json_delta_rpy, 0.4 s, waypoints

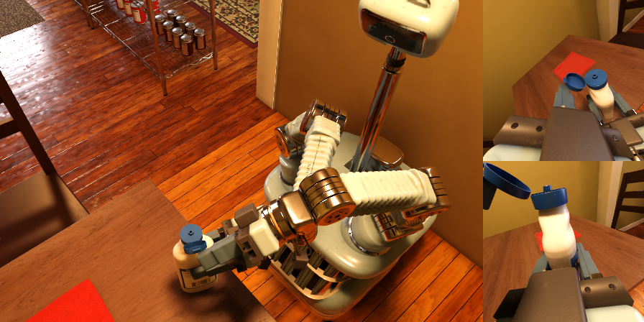R 643 59 105, 91 -39 -14, -39 -92 0, 49. L 651 125 219, 84 -35 -42, -55 -60 -58, 0. Camera 820 410 871, -41 -49 -77, -76 65 0

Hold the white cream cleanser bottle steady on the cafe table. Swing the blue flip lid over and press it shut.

{"right": {"position": {"x": 0.2, "y": 0.2, "z": -0.6}, "grip": 0.47}, "left": {"position": {"x": -10.5, "y": -34.3, "z": 21.3}}}
